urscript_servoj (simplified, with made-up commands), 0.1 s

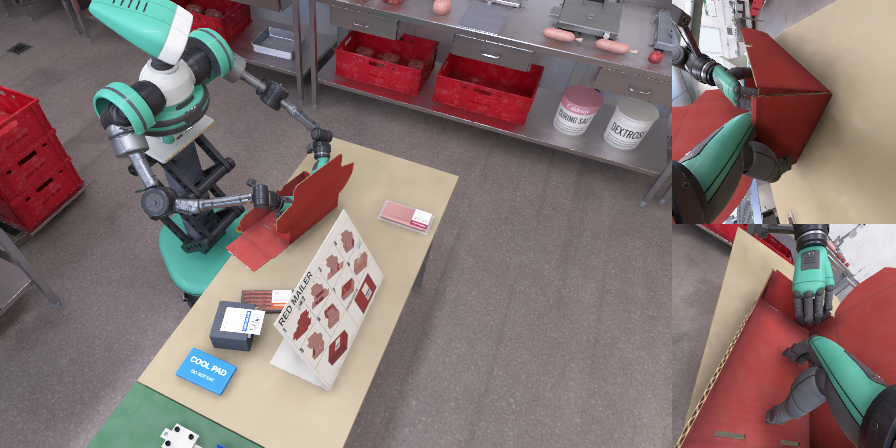R joints 49 24 -43 79 65 -68 -38, 555 -50 816, 1 1 -100, 37 93 2, 87, tips 10 -5 124, 21 97 127, 4 96 125, -13 100 121, -28 98 105. L joints 41 31 -36 82 77 -51 -102, 617 107 830, 69 -13 -71, 20 98 1, 9, tips 14 -38 123, 21 -61 124, 4 -62 124, -13 -63 121, -28 -64 109. Torso joints 248. Base. Camera 1260 -934 2119, -32 56 -77, 86 51 1
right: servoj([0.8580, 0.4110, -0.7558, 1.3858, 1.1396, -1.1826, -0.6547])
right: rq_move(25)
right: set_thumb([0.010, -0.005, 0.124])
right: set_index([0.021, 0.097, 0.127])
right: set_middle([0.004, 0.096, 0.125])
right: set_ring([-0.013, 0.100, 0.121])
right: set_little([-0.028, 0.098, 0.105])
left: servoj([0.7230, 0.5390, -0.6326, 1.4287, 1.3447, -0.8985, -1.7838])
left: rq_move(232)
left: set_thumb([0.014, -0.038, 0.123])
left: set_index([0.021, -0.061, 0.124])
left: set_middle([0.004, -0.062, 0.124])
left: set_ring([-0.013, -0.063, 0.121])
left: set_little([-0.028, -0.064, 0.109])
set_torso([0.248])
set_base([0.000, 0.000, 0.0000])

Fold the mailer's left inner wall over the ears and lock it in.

right: servoj([0.8483, 0.4036, -0.7552, 1.3588, 1.1523, -1.1685, -0.6811])
right: rq_move(28)
right: set_thumb([0.015, -0.002, 0.125])
right: set_index([0.021, 0.101, 0.126])
right: set_middle([0.004, 0.097, 0.125])
right: set_little([-0.028, 0.101, 0.105])
left: servoj([0.7170, 0.5185, -0.6382, 1.3842, 1.3617, -0.8872, -1.8371])
left: rq_move(255)
left: set_thumb([0.018, -0.059, 0.113])
left: set_index([0.020, -0.054, 0.121])
left: set_middle([0.004, -0.060, 0.123])
left: set_ring([-0.013, -0.062, 0.121])
set_torso([0.247])
